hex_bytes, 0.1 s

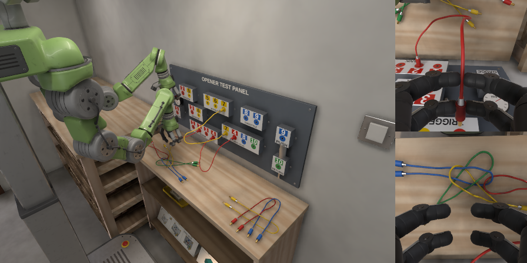R -170 673 1029, 1 100 1, -66 0 75, 21, tips 19 -18 130, 18 19 131, -18 18 131, -18 -18 131. L -166 513 1195, 16 98 15, -67 0 74, 0, tips 18 8 130, 18 -7 130, -18 -11 129, -18 12 129. Base. Camera 805, -3 51 86, 100 6 0

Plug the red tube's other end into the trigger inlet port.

80C801805800800800D4E8008008008008008008008008008008008007FB7FE801800800800FFF800800800800800800800800800800800800800800800
